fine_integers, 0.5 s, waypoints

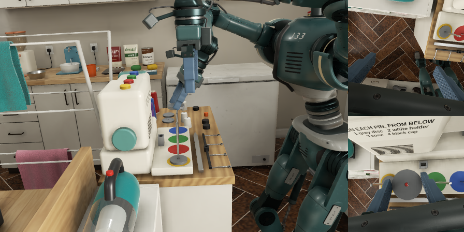R 510 35 196, 50 2 -87, 4 -100 -1, 55. L 501 306 328, 0 0 -100, -25 -97 0, 110. Base. Camera 618 960 480, -10 -94 -33, -99 13 -5
50973,3478,19583,-30187,-544,-8116,5477,50144,30596,32795,-31137,4023,37,11000,0,0,0

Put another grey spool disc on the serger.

50900,3382,10588,-30259,-567,-8033,4951,50159,30596,32792,-31139,4024,34,11000,-10,-6,0
